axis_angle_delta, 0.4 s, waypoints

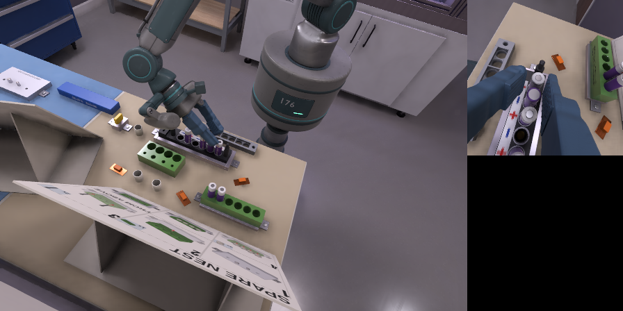R 516 -208 88, 9 76 -65, 99 -10 2, 25. Base. Camera 950 -111 605, -61 -5 -79, -26 95 14

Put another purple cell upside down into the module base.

position: 1.6 1.0 3.2; rotation: -0.99 0.10 -0.01 9.5; gripper: 2.9
base: 0.0 0.0 0.0
